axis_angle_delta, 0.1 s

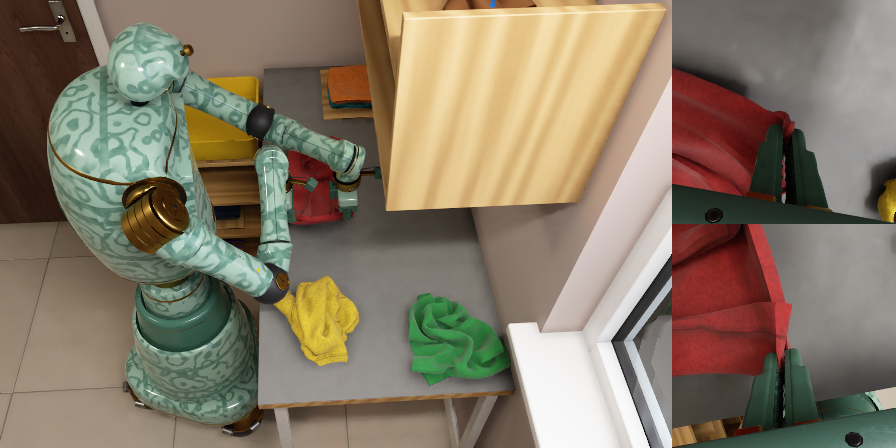R 347 -15 899, 18 -2 -98, -17 -98 -1, 4. L 491 -37 900, 1 2 -100, -18 -98 -2, 5. Base. Camera 226 -1071 2193, 14 61 -78, 97 -22 0

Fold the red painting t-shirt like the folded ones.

right position: 0.2 1.3 2.1; rotation: -0.67 0.44 -0.60 0.7; gripper: 0.0
left position: 0.2 1.3 2.1; rotation: -0.86 0.51 0.05 0.5; gripper: 0.0
base: 0.0 0.0 0.0
